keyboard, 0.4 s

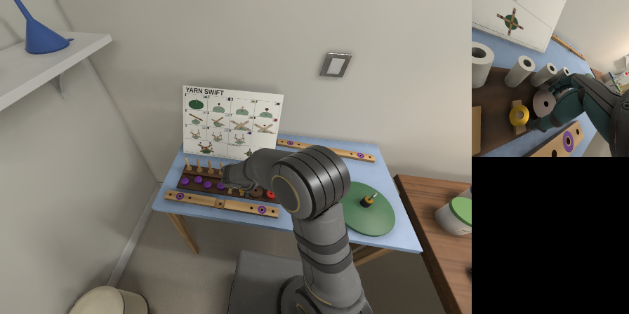R 78 659 388, 1 100 0, 87 0 50, 65, tips 13 0 105, 18 78 105, 3 78 105. Base. Camera 683, 0 76 65, 100 0 0

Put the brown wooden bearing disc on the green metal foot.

> x10 thumb 0 3 0 index 0 -6 0 middle 0 -5 0
